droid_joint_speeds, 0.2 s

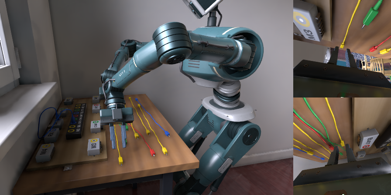R joints 90 17 -111 86 80 -102 -20, 472 -165 807, -1 -57 -82, 100 -1 0, 23. L joints 101 25 -127 94 84 -90 -22, 471 245 807, 1 58 -82, -100 0 -1, 23. Torso joints 314. Base. Camera 511 822 1155, -22 -93 -30, -97 23 0

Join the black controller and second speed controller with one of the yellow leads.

[-0.04, -0.09, -0.10, -0.09, -0.06, -0.10, 0.00, 0.79, -0.06, -0.10, -0.07, -0.11, 0.00, -0.11, 0.02, 0.79, -0.001, 0.000, 0.000, 0.00]
